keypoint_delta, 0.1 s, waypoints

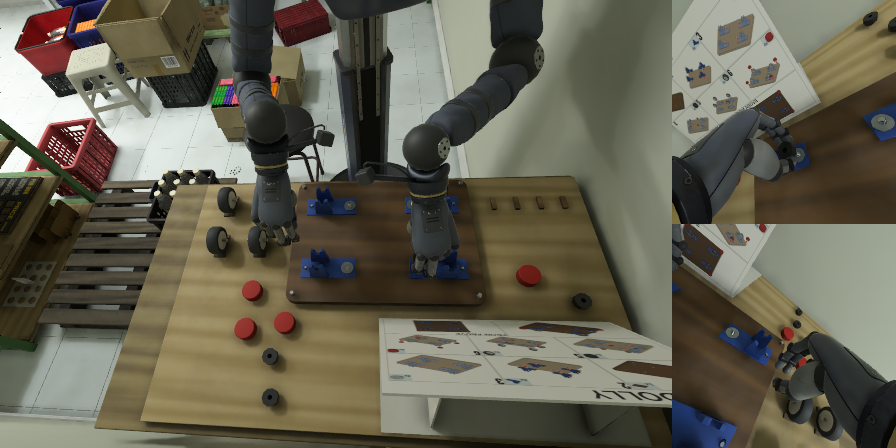R -152 594 338, 0 100 -1, -5 -1 -100, 12, tips 15 33 125, 24 60 125, 6 60 125, -10 41 66, -21 39 60. L 96 614 273, 1 100 0, -10 0 99, 21, tips 15 -28 124, 24 -63 126, 7 -66 125, -10 -43 56, -22 -42 51. Camera 1548, -9 86 50, 99 11 0

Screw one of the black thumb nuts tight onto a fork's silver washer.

R501500501499500495500500504t500500500i500500500m500500500r500500500l500500500 L500507500501501485498501514t500489498i499503499m499507498r500500500l500500500
